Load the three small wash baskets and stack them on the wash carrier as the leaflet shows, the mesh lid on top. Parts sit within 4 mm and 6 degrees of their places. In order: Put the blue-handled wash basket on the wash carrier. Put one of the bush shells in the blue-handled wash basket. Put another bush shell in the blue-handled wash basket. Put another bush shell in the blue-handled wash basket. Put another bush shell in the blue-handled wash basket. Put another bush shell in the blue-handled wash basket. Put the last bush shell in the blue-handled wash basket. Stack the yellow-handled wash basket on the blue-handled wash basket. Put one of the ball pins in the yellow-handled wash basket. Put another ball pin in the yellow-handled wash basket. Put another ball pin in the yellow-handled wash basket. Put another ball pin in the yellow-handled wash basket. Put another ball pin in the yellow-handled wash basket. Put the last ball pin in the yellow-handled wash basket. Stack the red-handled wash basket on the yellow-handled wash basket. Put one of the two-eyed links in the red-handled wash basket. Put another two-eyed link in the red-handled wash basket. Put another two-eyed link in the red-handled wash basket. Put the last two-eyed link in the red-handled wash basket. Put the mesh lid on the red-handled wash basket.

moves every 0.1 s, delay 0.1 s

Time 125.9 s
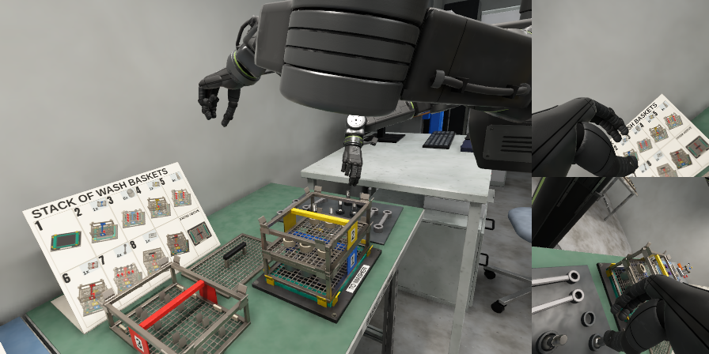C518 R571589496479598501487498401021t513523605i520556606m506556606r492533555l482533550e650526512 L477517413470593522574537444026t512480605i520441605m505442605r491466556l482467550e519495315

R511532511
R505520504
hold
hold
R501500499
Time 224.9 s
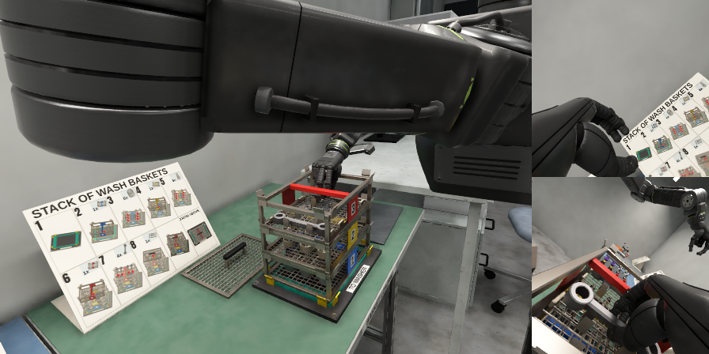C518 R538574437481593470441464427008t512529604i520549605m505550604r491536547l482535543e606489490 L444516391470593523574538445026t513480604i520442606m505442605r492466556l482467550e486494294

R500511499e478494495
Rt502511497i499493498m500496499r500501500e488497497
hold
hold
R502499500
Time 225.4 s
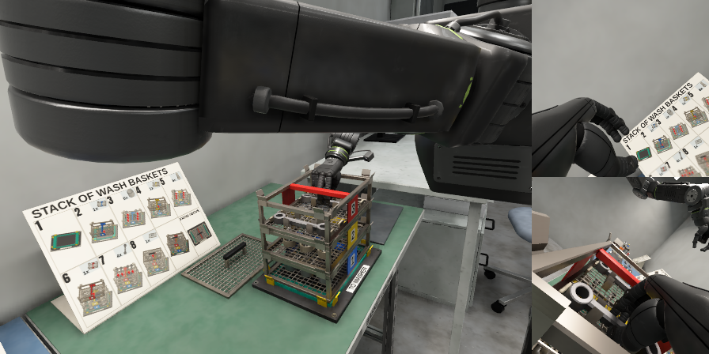C518 R537578437481593470441464427008t512529604i520549606m505550605r491536547l482535543e598487488 L444516391470593523574538445026t513480604i520442606m505442605r492466556l482467550e486494294

hold
Rt501506498i499496498m500498499
Rt499500500i500499500m500499500
Rt500499500i500501500m500501500
Rt500498500i500502500m500502500
Rt500498500i500502500m500503500
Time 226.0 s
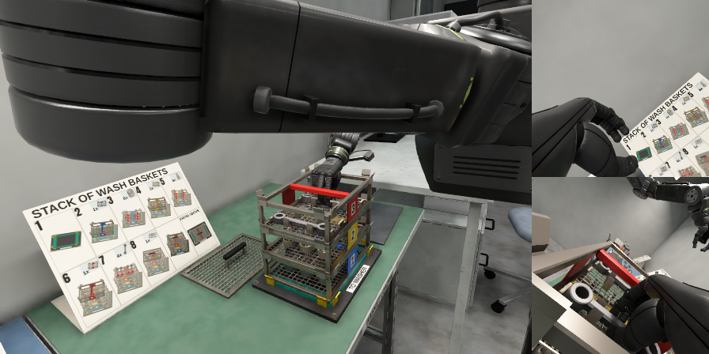C518 R537578437481593470441465427010t512528605i520550606m505551605r491536547l482535543e598487488 L444516391470593523574538445026t513480604i520442606m505442605r492466556l482467550e486494294

Ri500502500
hold
Rt500499500m500499500
R501493500
R502481501
R504468503501503500500i500501500r500499502l500499502
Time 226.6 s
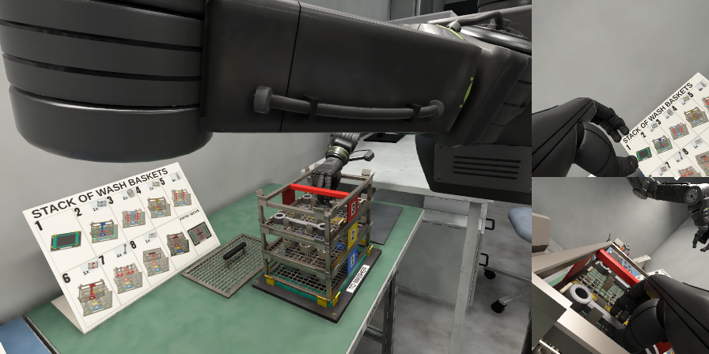C518 R538578437481593470441465427014t512526604i520553606m505553605r491536547l482535543e598487488 L444516391470593523574538445026t513480604i520442606m505442605r492466556l482467550e486494294

R507459505501508500500t501500500l500499503
R514457511502513499500m500501500r500498505l501498505
R522458519501518499500r500499503l500499503
R530464526501521499500i500500499l500500503
R536472532501523499500r500500502l500500501
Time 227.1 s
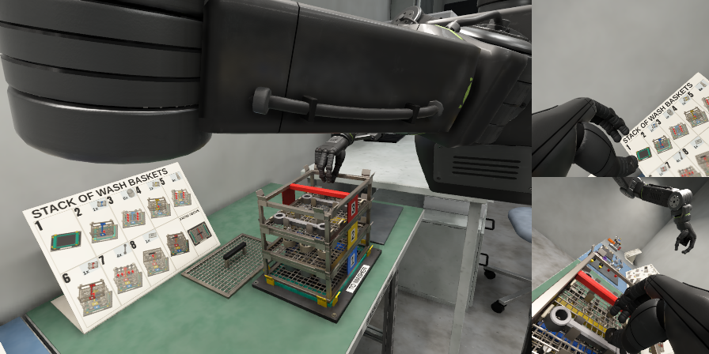C518 R542561442477594475430466437015t513526604i520554606m505553605r491534552l482533547e617472485 L444516391470593523574538445026t513480604i520442606m505442605r492466556l482467550e486494294

R539481535501524498500l500500501
R540489536502524497500l500500501
R539497538502524496500r500500502
R538504539502524495500l501500501
R535511541502525494500
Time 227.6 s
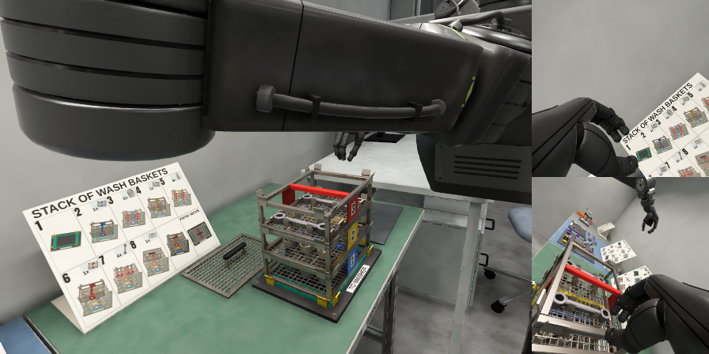C518 R557555457472595486412469464015t513526604i520554605m505553605r491534554l481534549e643468477 L444516391470593523574538444026t513480604i520442606m505442605r492466556l482467550e486494294

R530518541502525494500r500500501
R523526542501524494500l500499501
R515532542501524493500
R506535543500524493500
R497537544500524493500
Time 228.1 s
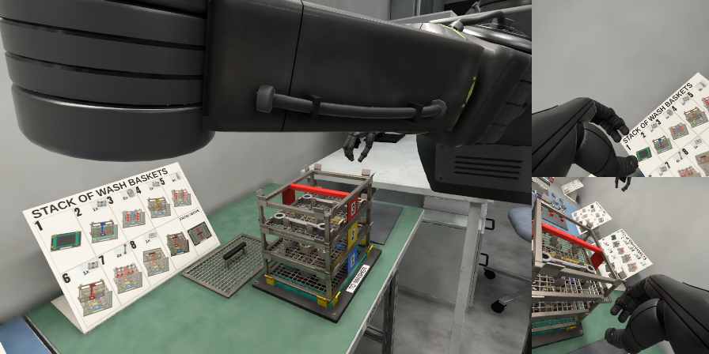C518 R567564475477597496403477496015t513526604i520554605m505553605r492534555l482533550e656480476 L444516391470593523574538445026t513480604i520442606m505442605r492466556l482467550e486494294

R489537544500524493500
R484536545500524492500
R479535547499525492500
R476534549499525492500e486588506
R474534551498525492500e475588503
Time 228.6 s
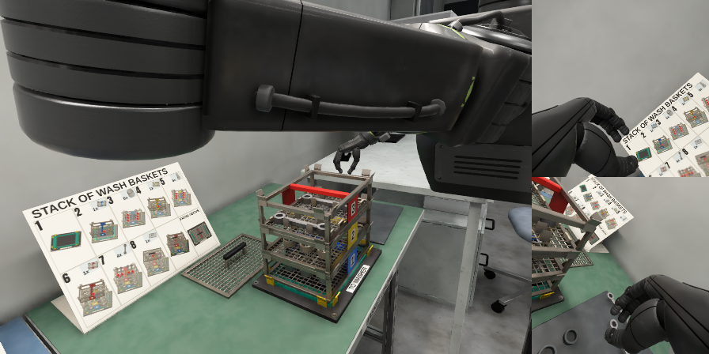C518 R561579494487599500405487530015t513526604i520554605m505553605r492534555l482532550e656511480 L444516392470593523574538444026t513480604i520442606m505442605r492466556l482467550e486494294

R471534552498524492500
R470536554497523491500
R470537555496522490500
R473538551495519489500
R477538545496517490500
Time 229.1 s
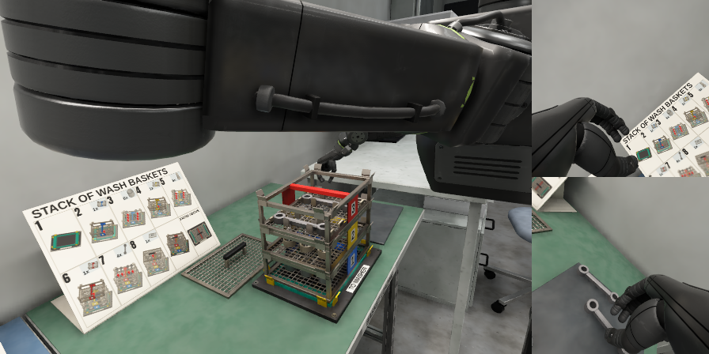C518 R549593516499600497419501559015t513526604i520554605m505553605r492534555l482532550e636540481 L444516392470593523574538445026t513480604i520442606m505442605r492466556l482467550e486494294

R483536534497513492500
R491533521499509495500
R497526510500505497500
hold
hold
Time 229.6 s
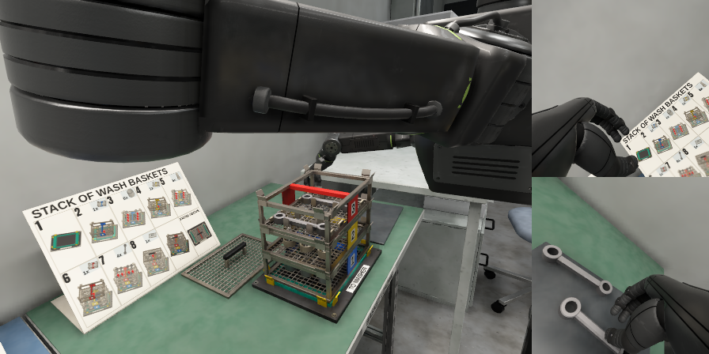C518 R542607527507599492429511570015t513526604i520554605m505553605r492534555l482532550e621547479 L444516392470593523574538445026t513480604i520442606m505442605r492466556l482467550e486494294

hold
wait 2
R501500499
hold
hold
R502500499
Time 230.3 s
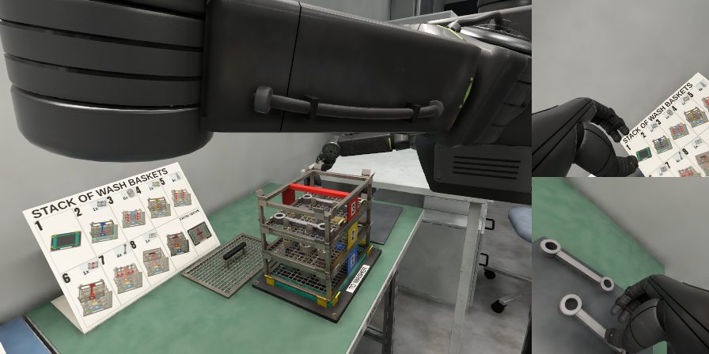C518 R543608527508599493430511570015t513526604i520554605m505553605r492534555l482532550e621547479 L444516392470593523574538445026t513480604i520442606m505442605r492466556l482467550e486494294

hold
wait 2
R501506499t500496500i500503500m500503500
R502514498500501500500
R502521498
R502524498
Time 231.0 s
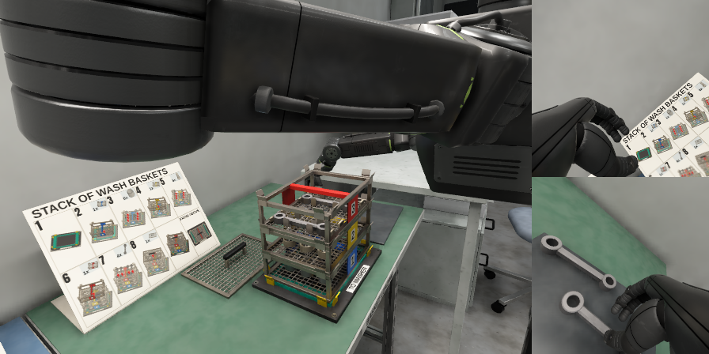C518 R543612527508599492430511571021t513522604i520556605m505556605r492534555l482532550e621549478 L444516392470593523574538445026t513480604i520442606m505442605r492466556l482467550e486494294

R502522499
R501519499
R501512499
hold
hold
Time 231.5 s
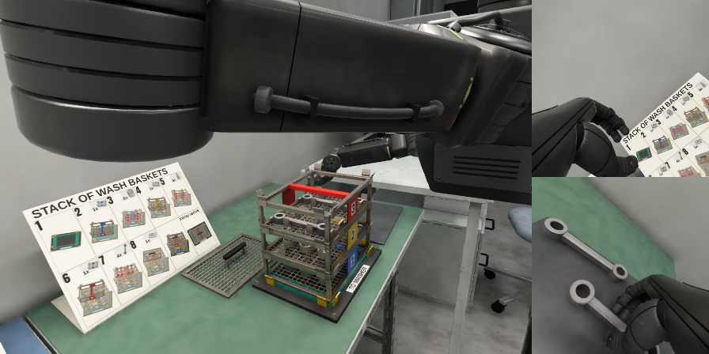C518 R543619527508599492430511571021t513522604i520556605m505556605r492534555l482532550e618551477 L444516392470593523574538445026t513480604i520442606m505442605r492466556l482467550e486494294

hold
Rt500505500i500496500m500495500
hold
Rt500505500m500495500
Rt500504500i500496500m500495500
Rt500504500i500496500m500495500
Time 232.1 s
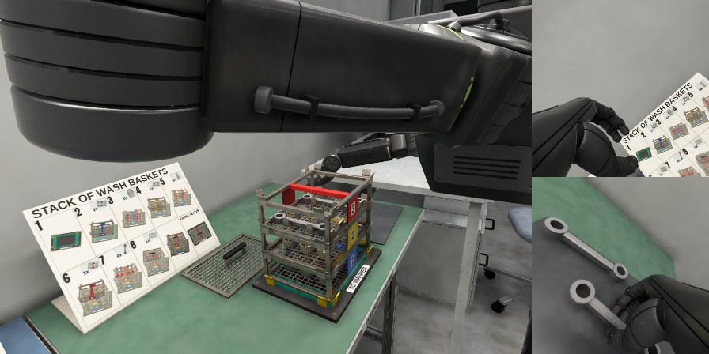C518 R543619527508599493430511571013t513526604i520553605m505552605r492534555l482532550e618551477 L444516392470593523574538445026t513480604i520442606m505442605r492466556l482467550e486494294

Rt500504500m500499500
Rt500499500i500496501
Rt500503499i499500500m500498499
Rt501508498i499498499m500495498r500500499l501500499
Rt501514496i499496498m500493498r500500498l501500498
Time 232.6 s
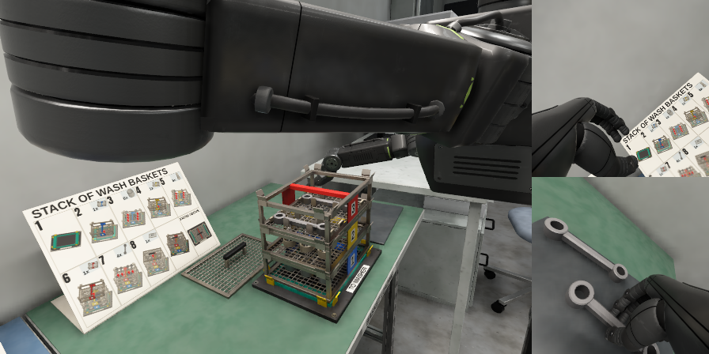C518 R543619527508599493430511571010t513527605i520550606m505550606r492534555l482532550e618551477 L444516391470593523574538445026t513480604i520442606m505442605r492466556l482467550e486494294

R501493500i499495498m500494497
R501481500t501513496m500493497r500500498l501500498
R500464500r500500498l501500498
R501448500r500500498
R501436499i500494498r500500498l500500498
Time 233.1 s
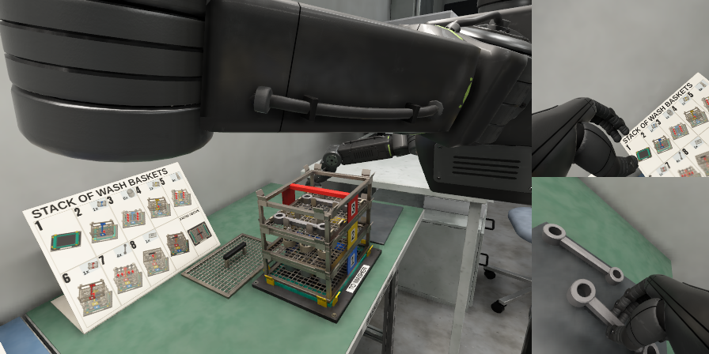C518 R543615527508599493430511571008t513529605i519550605m505549605r492534553l483533548e620550478 L444516392470593523574537444026t513480604i520442606m505442605r492466556l482467550e486494294

R501430499e513473515
R501429496500496500500r500500498l500500498
R501432491499489500500
R502437482499482499500
R503443473499478499500r500501498l500501499
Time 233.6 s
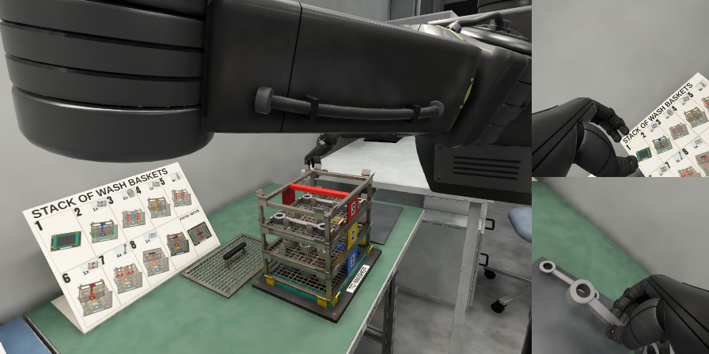C518 R543585525508599493426510566007t513529605i520549605m506549605r492534550l482533545e628537484 L444516392470593523574538445026t513480604i520442606m505442605r492466556l482467550e486494294

R504450465499476499500
R505458461499475499500
R504464458498475498500e512481504
R504469457498475498500e510480504
R503473457499475498500r500501499l500501499e508481504
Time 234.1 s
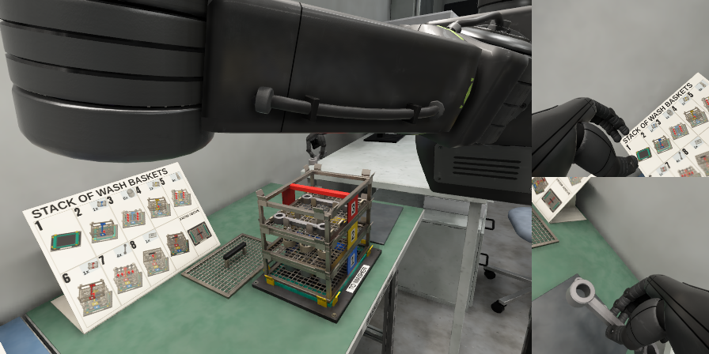C518 R545566511512599496408512538007t513529605i520549605m506549605r492535548l482534544e634529486 L444516392470593523574538445026t513480604i520442606m505442605r492466556l482467550e486494294

R503476456499474499500e505481504
R502478457499475499500e502483504
R502480456499475498500e500484504
R500482456499475498500e495484505
R499483456499475498500e494485505
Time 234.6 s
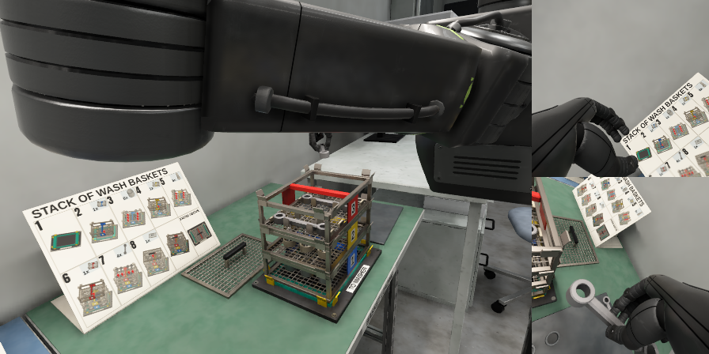C518 R546557493515599501401515503007t513529605i520549605m506549605r492536547l482535543e636521488 L444516392470593523574538445026t513480604i520442606m505442605r492466556l482467550e486494294

R498484455499475498500e491485506
R497484455499475498500e487487506
R496486454500475499500e484488506
R495487453500475499500e480488506
R494489451500475499500e476489506
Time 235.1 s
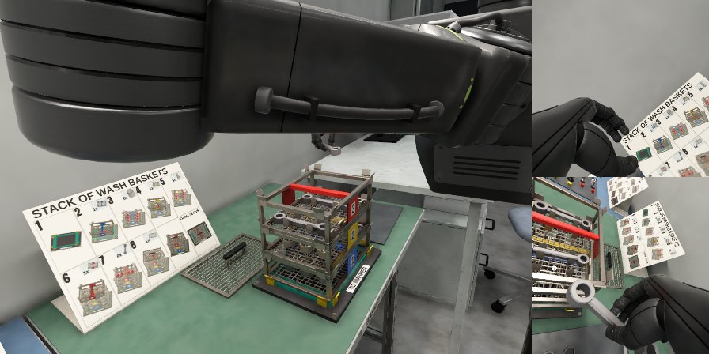C518 R545551475516598507407517468007t513529605i520549605m506549605r492536547l482535543e631516490 L444516392470593523574538445026t513480604i520442606m505442605r492466556l482467550e486494294

R494491449500475498500e474486507
R494496448500475498500e470487506
R495503447500476498500e468489505
R496511452500478499500e470497503
R498521460500481499500
